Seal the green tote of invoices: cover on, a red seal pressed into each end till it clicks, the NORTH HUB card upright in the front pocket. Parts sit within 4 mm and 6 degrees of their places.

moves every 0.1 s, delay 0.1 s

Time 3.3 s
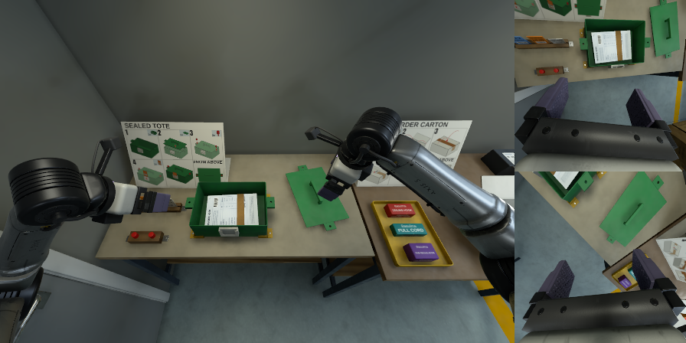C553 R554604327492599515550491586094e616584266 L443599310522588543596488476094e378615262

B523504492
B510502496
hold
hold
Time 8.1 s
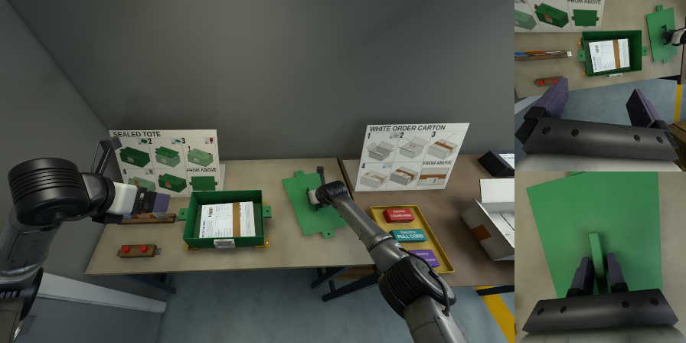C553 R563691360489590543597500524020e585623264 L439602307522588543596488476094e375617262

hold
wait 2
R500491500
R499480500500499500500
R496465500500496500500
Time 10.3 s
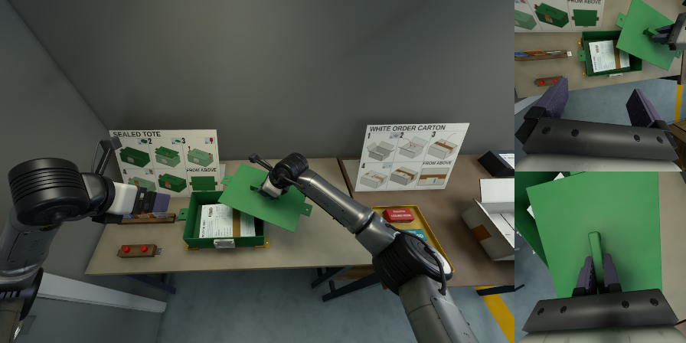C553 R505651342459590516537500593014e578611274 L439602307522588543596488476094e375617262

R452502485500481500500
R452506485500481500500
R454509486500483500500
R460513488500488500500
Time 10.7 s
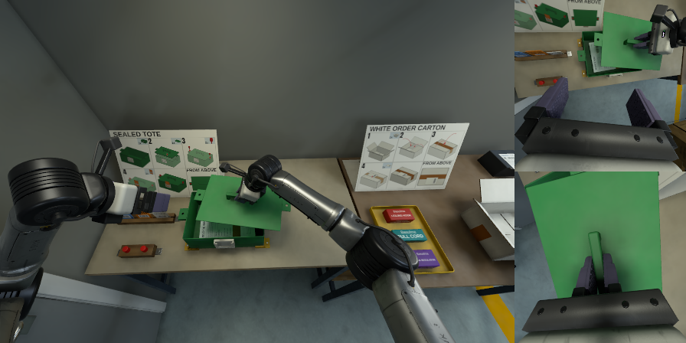C553 R485653336456590504510500599014e564611277 L439602307522588543596488476094e375617262

R470516491501493500500
R483515495501497500500
R494512498
R499506500
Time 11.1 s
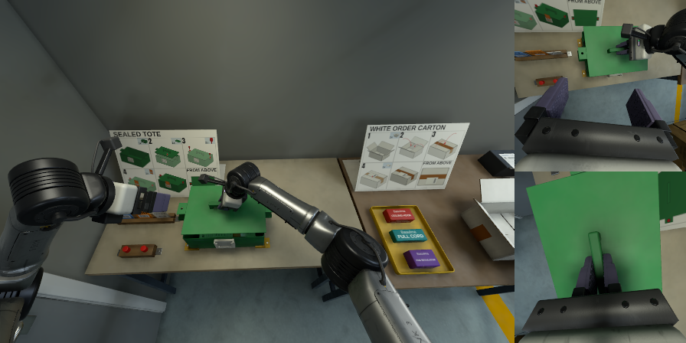C553 R472659332456590499498500600014e552612277 L439602307522588543596488476094e375617262

hold
R500499500
hold
hold
hold
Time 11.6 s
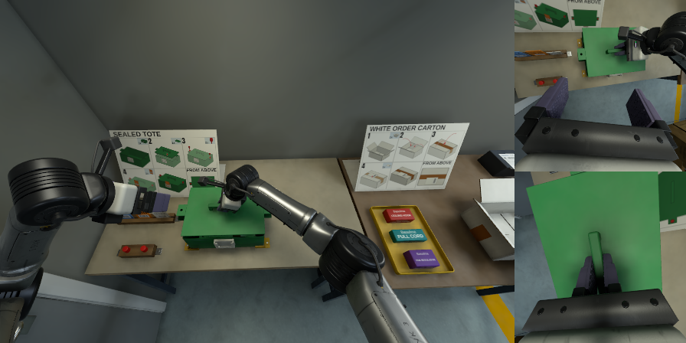C553 R472661332456590499498500600014e551613276 L439602307522588543596488476094e375617262

R500501500
R500502499499499500500
R499503499
R499503499
R499504500
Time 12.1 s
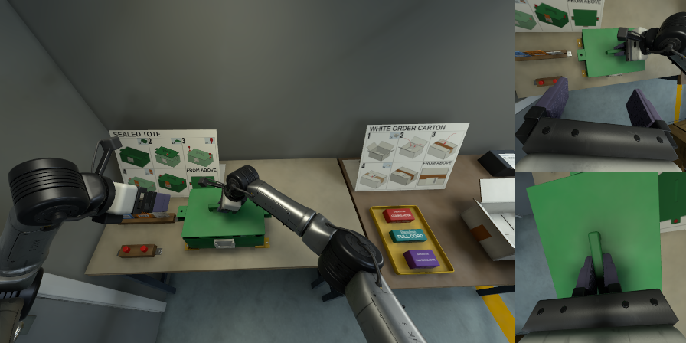C553 R471662332456590498497501600014e550613276 L439602307522588543596488476094e375617262

R500505500
R500505500
R500505500
R500505500
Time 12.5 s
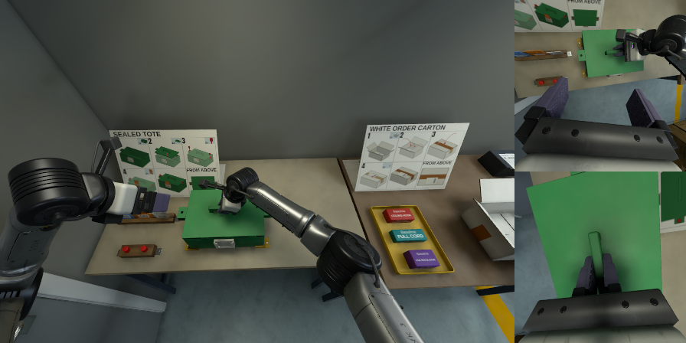C553 R471664332456590498497501600014e550614276 L439602307522588543596488476094e375617262

R500505500
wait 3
R500501500500500500518
hold
R500500500
hold
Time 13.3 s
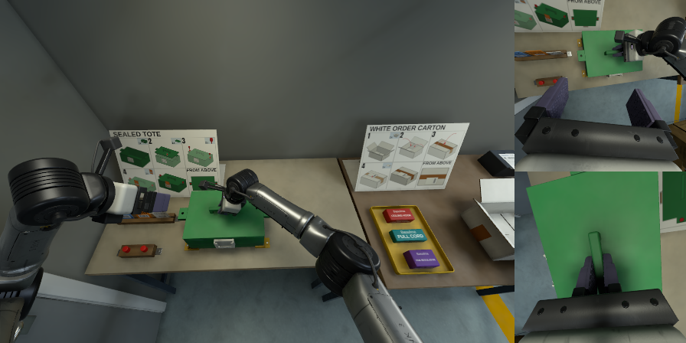C553 R471666332456590498497500600014e549615275 L439602307522588543596488476094e375617261

hold
hold
hold
hold
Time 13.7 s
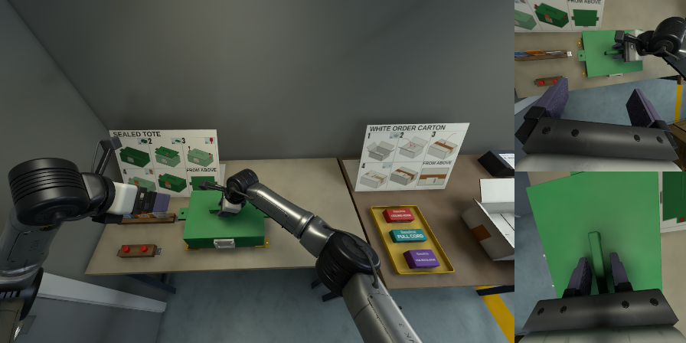C553 R471666332456590498497500600032e549615275 L439602307522588543596488476094e375617261

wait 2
R500493500
R500485500e503498501
R501474500
R501469500
R500471501
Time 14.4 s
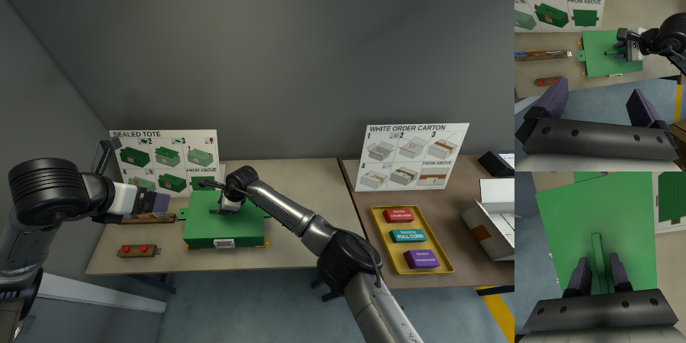C553 R471660332456590498497500600032e551614276 L439602307522588543596488476094e375617261

R500479501
R499489500
R500496500
hold
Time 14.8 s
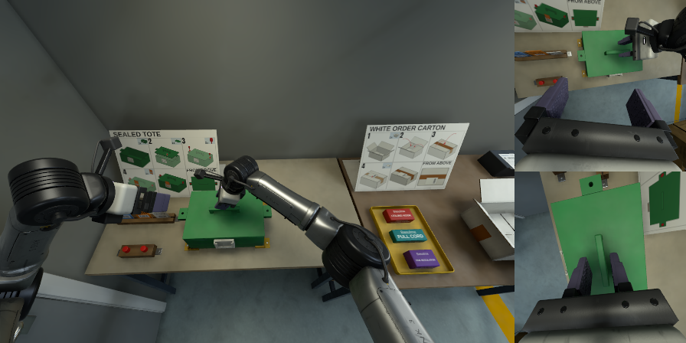C553 R471651332456590498497500600032e552610278 L439602307522588543596488476094e375617261

hold
B496499497
B487497490
B472494479
B458492468
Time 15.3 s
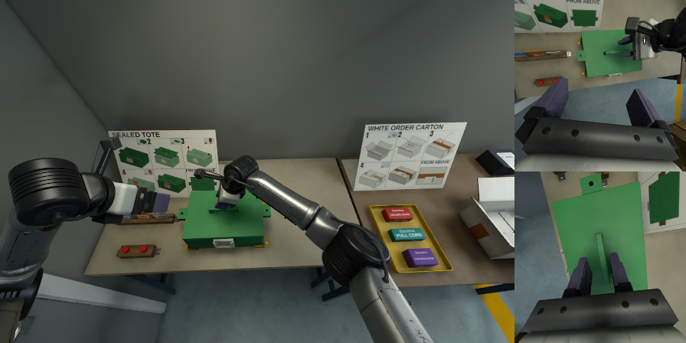C553 R469650332456590499497500600032e549609277 L436602307522588543596488476094e372617261

B447489459
R500501497 B442485454
B439483452
B441482453
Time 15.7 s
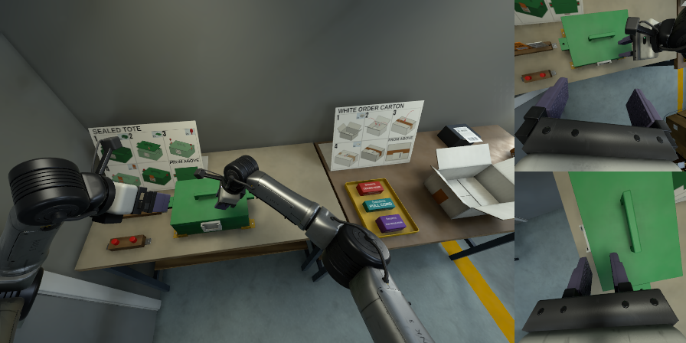C552 R471648332456590498497500600032e552607278 L438600308522588543596488476094e374615262

B448481458
B459483466
B471488475
B485493486
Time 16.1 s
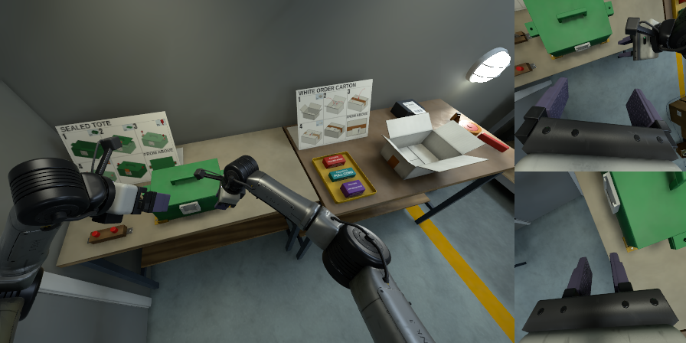C552 R470651329456590499498501600032e550610275 L437603305522588543596488475094e372617261

hold
hold
hold
hold
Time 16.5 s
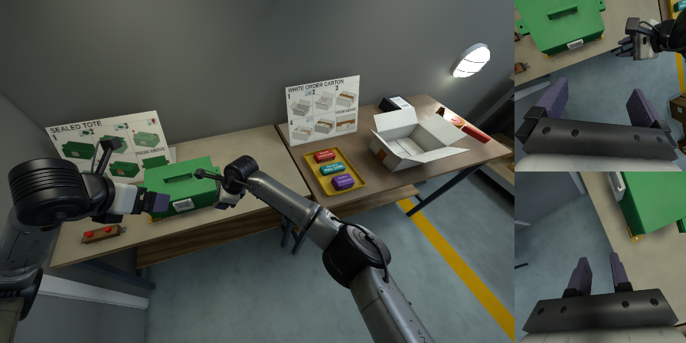C552 R467648333456590498496500600032e549607279 L435600308521588543597488477094e371615262

hold
hold
hold
hold
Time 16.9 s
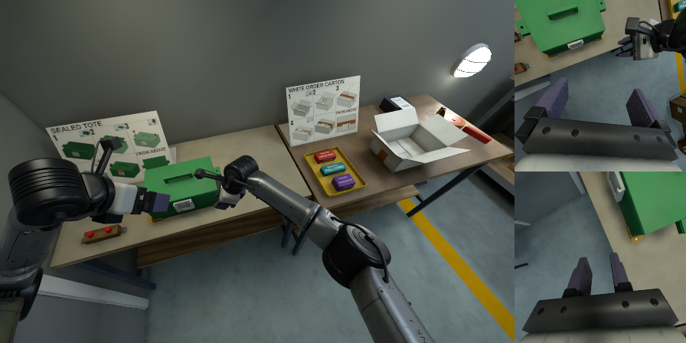C552 R468648332456590498496500600032e549607279 L435600308521588543596488477094e371615262

R508499500500502500508 L494506501500498500460e489494491
R517498500500504500500 L486513503500496501460e477486480
R529497500500508500500 L475522505499492501460e465477467
R539495499500510500500 L467529507499490501460e467480461
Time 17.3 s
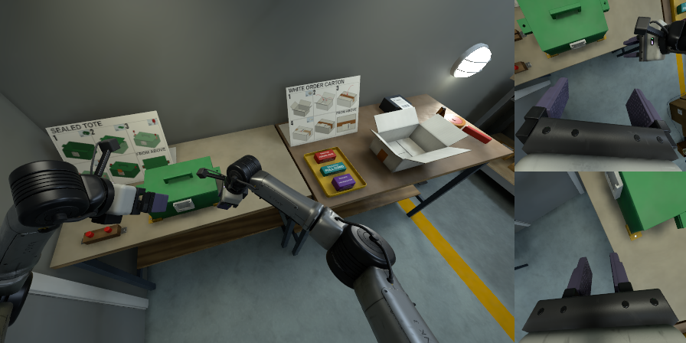C552 R471647332456590499499500600032e552607279 L433602308520588544597488480089e367612258

R547494500500512499500 L461534508499488501460e473486459
R550494500500512499500 L460536509499487502462e481493463
R551494500499513499500 L459536510499487502500e486495468
R551495499499513499500 L458536510498487502500e488497471
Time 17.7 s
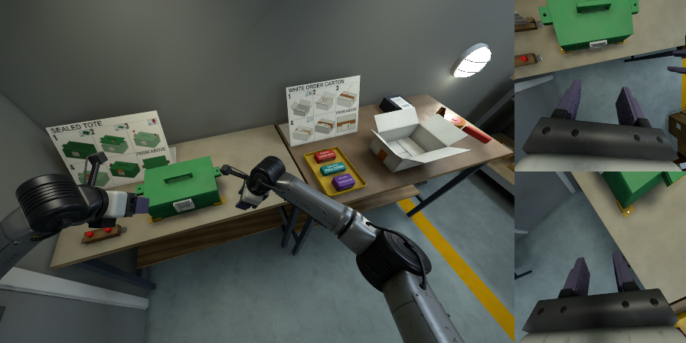C552 R489645332457590507515500599040e570609276 L418615312511589545599490496053e355606242

R551495499500513500500 L458536509498487502500e493501476
R550495500500512500500 L458536509499487502500
R546497500500510499500 L458536509499487502500
R538498500500508499500 L458536509499487502500
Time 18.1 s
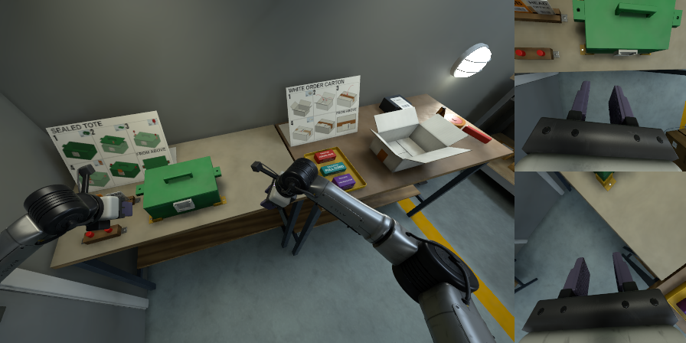C552 R510643332460590514533500594040e588609270 L401630315501590544599492514033e352606232

R527499500 L458535509499487502500
R519500500499502500500 L459536508499487502500
R510500500 L459536509499487502500
R503500500500500500500 L459537509499487502500
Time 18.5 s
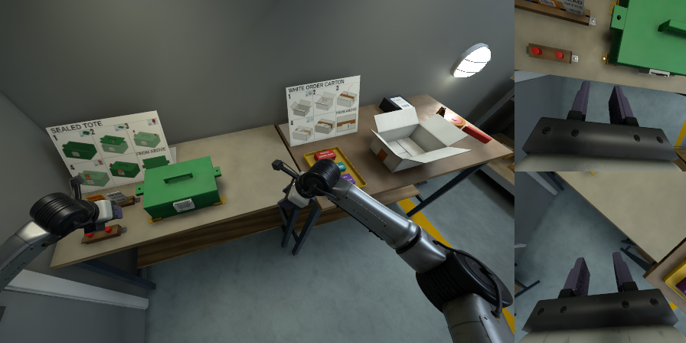C552 R522642332461591517540500592040e597608266 L383645319491591541595495532033e353610226

L459537509499487502500
L460537508499487502500
L462537508499487501500
L465537508499489501500
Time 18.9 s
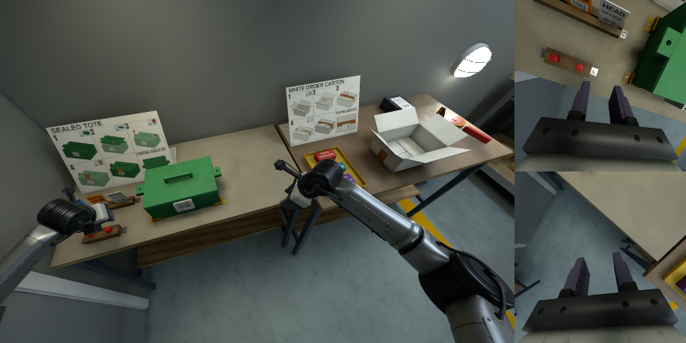C552 R523642332461591517540500591040e597608265 L366660322482591537588498548033e355615226

L472534507499492501500
L480529505
L490521503500498501500
L498514502
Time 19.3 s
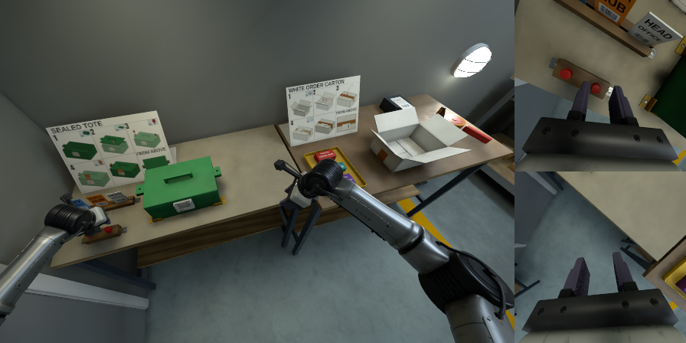C552 R523642332461591517540500592040e597608265 L354674325476591533581500558033e359621229

L501507501
hold
hold
hold
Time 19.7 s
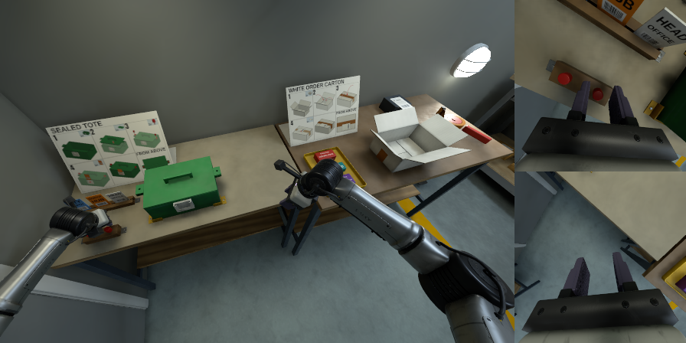C552 R523642332461591517540500592040e597608265 L353678325476591533581500559033e361622229

hold
L500508500
L499515500
L500518500
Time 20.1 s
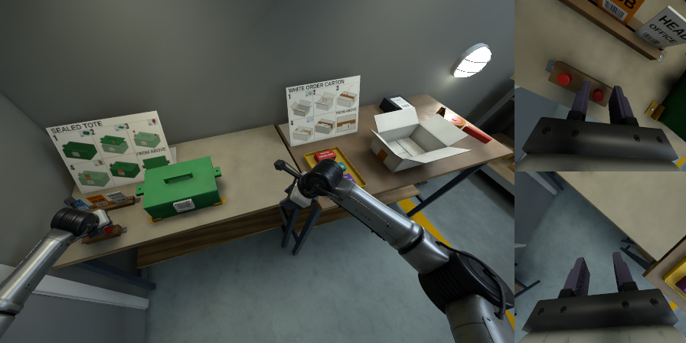C552 R523642332461591517540500592040e597608265 L353680325476591533581500559033e361623229

L500514500
L500508500
hold
hold
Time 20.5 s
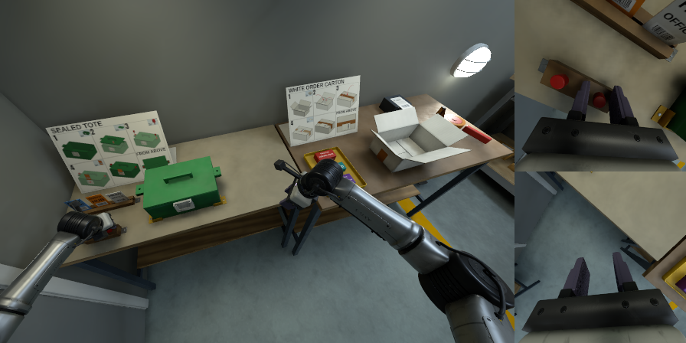C552 R523642332461591517540500592040e597608265 L353685325476591533581500559033e363625230

L500500500500500499467
hold
L500500500500500500500
hold
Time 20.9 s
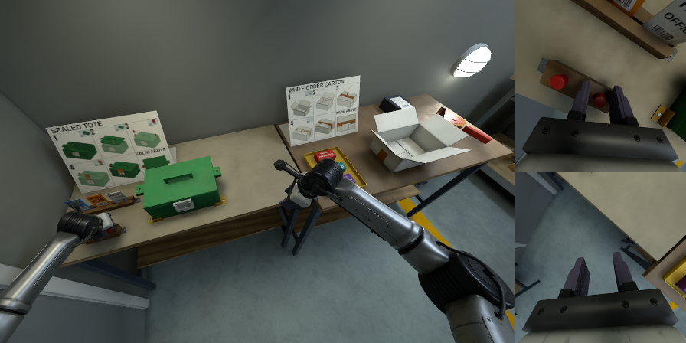C552 R523642332461591517540500592040e597608265 L353685325476591533581500559033e363626230

hold
hold
hold
hold
L500492500
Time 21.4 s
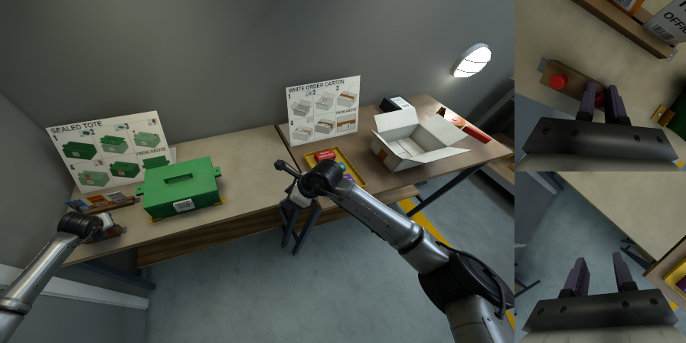C552 R523642332461591517540500592040e597608265 L353685325476591533581500559018e363626230

L500482500
L501471502
L506465504
R500500500 L518463511500503500500
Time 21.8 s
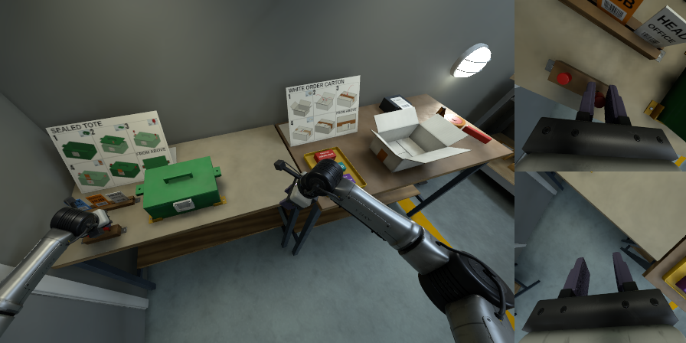C552 R523642332461591517540500592040e597608265 L353677326476591533581500559018e361623230

L530464517500505500500
L539468522500508500500
L543472524500510500500
L545477526500511499500
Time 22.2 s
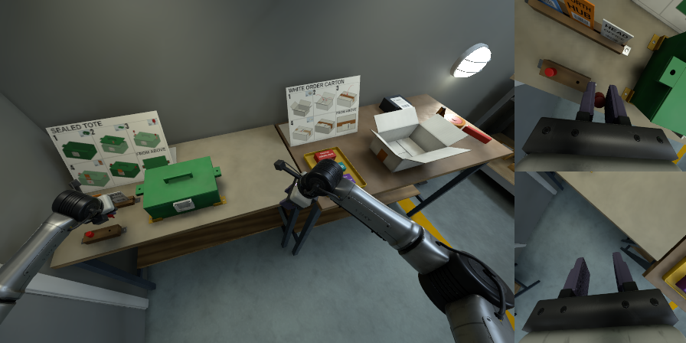C552 R523642332461591517540500592040e597608265 L366663333478591535586500552018e360620235

L547480526500511499500
L548483527500511500500
L548484527500511500500e525510532
L547486527500510500500
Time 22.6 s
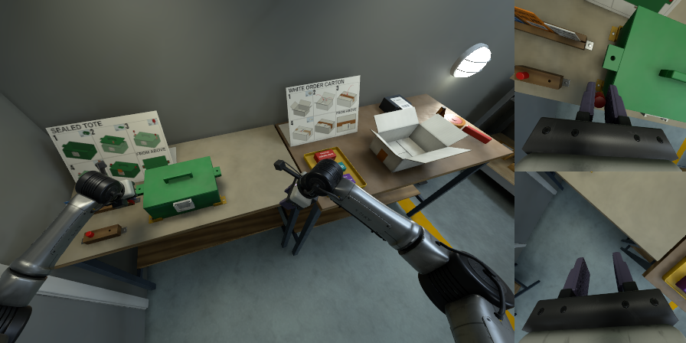C552 R523642332461591517540500592040e597608265 L385655344484591538593500538018e367622247

L548487527500510500500
L549489527500511500500
L549490527500511500500
L549492527500511500500
